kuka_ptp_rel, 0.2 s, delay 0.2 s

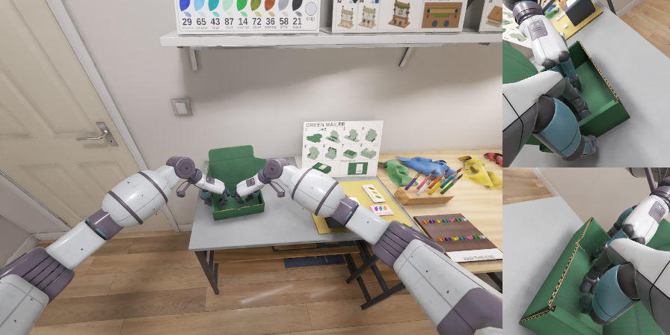R joints 54 30 -54 86 79 -59 -67, 691 -18 822, 24 10 -97, -11 99 7, 8, tips 21 47 150, 29 71 152, 6 80 154. L joints 55 36 -52 89 74 -68 -49, 674 121 836, 5 8 -100, -13 99 8, 31, tips 22 -34 152, 30 -85 154, 6 -87 154. Torso joints 540. Base. Camera 144 -6 1525, 74 -6 -67, -8 -100 0

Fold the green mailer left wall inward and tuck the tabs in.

R: GRIP(22.8)
L: PTP_REL {A1 0.07, A2 -0.04, A3 -0.12, A4 0.08, A5 -0.25, A6 -0.07, A7 0.22}
L: GRIP(25.2)
L: SET_thumb({thumb_x 0.1, thumb_y -1.1, thumb_z 0.1})
L: SET_index({index_x 0.0, index_y 1.0, index_z 0.2})
L: SET_middle({middle_x 0.0, middle_y 1.5, middle_z 0.0})
